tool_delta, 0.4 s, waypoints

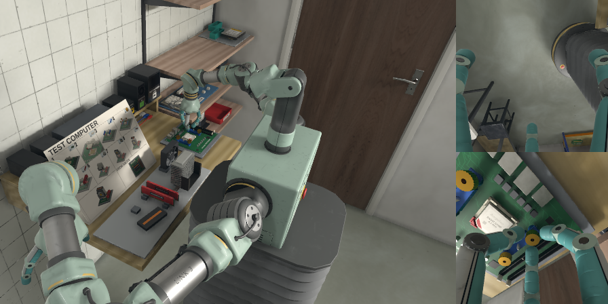R -69 960 1440, 0 100 0, 14 0 99, 24, tips 0 -19 146, 17 10 147, -17 10 146. L -255 704 473, 0 100 0, 9 0 100, 142, tips 0 82 147, 71 -41 147, -71 -41 147. Base. Camera 1011, 7 60 79, 99 -12 0

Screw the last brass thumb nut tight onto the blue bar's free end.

R500500502500501425499t500500500i500500500m500500500 L500499500500500500500 B499500500
